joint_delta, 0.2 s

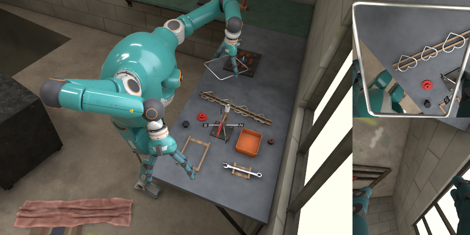R joints 64 136 -40 127 99 -68 10, 368 -496 273, 41 -33 -85, 89 34 30, 126, tips 0 -75 146, 12 74 147, -12 74 147. L joints 101 82 -59 128 -68 97 36, 351 220 208, 0 0 -100, 80 -59 0, 126, tips 0 84 140, 12 -83 141, -12 -83 141. Torso joints 453. Base. Camera 548 -902 1075, -25 61 -75, 92 40 2

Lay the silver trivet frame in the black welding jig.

R499500501500500499500500m500500500 L443594491499474476443500t500485507i500512505m500512505
